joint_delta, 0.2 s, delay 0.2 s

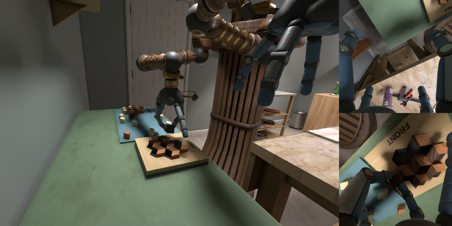R joints 14 80 -89 99 81 -92 93, 607 95 105, -1 0 -100, 99 -16 0, 26, tips 0 -23 179, 138 0 164, 0 22 179, -135 0 167. L joints -19 102 81 96 -103 -98 11, 633 529 334, 0 0 -100, 0 -100 0, 195, tips 0 110 179, 110 0 179, 0 -110 179, -110 0 179. Torso joints 298. Base. Camera 1018 635 377, -58 -76 -30, -80 59 4

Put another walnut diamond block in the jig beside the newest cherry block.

R421510498433508514345485t500502499i500500500m500497499r494500495 L500501500499499499500500
